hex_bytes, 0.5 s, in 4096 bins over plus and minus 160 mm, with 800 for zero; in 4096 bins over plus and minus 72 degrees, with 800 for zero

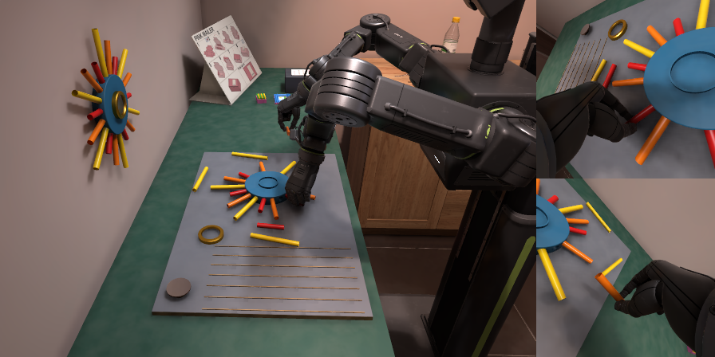R 62 527 1086, 1 100 9, -100 1 7, 0, tips 12 31 105, 14 49 105, 5 37 57, -8 35 51, -18 34 46. L 81 603 817, 16 97 18, 62 -24 75, 0, tips 13 -30 104, 13 -47 105, 5 -37 56, -9 -35 49, -18 -34 45. Base. Camera 635, 0 55 84, 100 0 0

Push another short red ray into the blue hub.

800800800800800800FFF8008008008008008008008008008008008008008008008928017FA800800800FFF7FA85F81C7F779F81D800800800800800800800800800800800800
